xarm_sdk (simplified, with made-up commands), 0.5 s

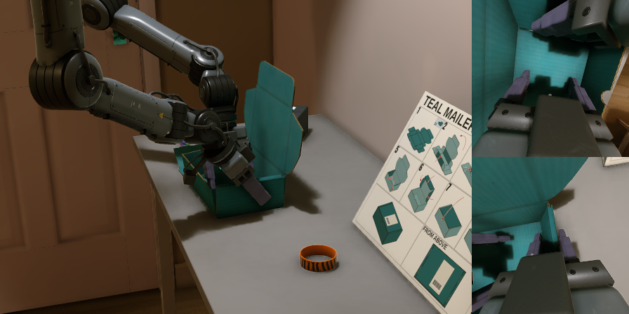R 419 -124 37, 59 3 -81, 4 -100 -1, 34. L 389 -17 25, 1 -36 -93, -100 -4 1, 80. Base. Camera -63 -1580 706, 27 90 -36, 95 -30 -4
right.set_servo_cartesian([418.7, -123.5, 37.0, -179.6, -36.1, 1.9])
right.set_gripper_position(306)
left.set_servo_cartesian([388.7, -17.0, 25.1, 179.7, -20.8, -87.7])
left.set_gripper_position(723)
base.move(0.0, 0.0, 0.0)

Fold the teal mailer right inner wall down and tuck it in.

right.set_servo_cartesian([419.8, -132.2, 32.8, -179.8, -36.1, 2.0])
right.set_gripper_position(110)
left.set_servo_cartesian([388.7, -17.3, 25.0, 179.6, -20.8, -87.7])
